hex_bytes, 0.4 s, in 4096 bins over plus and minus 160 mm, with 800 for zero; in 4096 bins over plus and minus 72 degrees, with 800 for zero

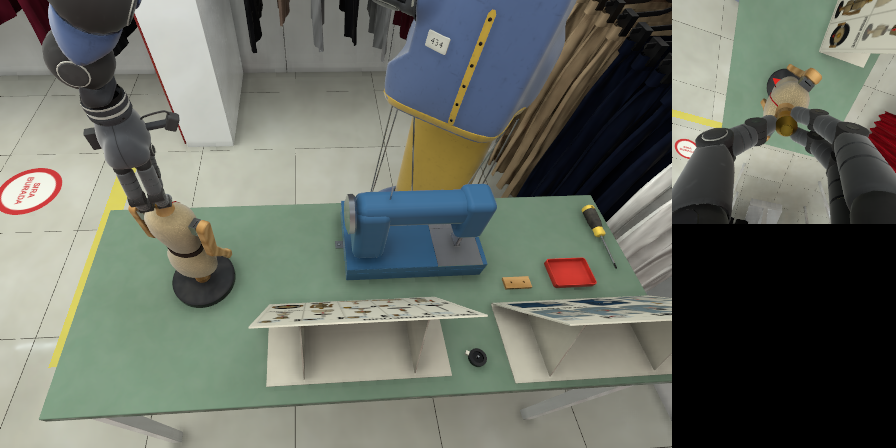R -316 546 447, -1 100 1, 30 1 -95, 16, tips 0 -20 176, 15 18 177, -15 19 177. Base. Camera 904, 2 82 57, 100 -3 0

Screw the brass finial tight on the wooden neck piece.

81780C8028007F9C78FDC800800800800800800800800800800800800
